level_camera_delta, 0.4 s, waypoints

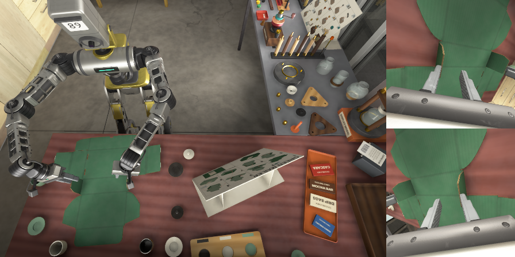R -586 918 217, 44 90 -4, -89 44 -10, 40. L -350 919 235, -43 90 -10, -90 -43 -4, 40. Base. Camera 1014, -2 89 46, 100 3 0

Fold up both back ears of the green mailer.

R512504501500500500501 L487505499500500500501 B500500500
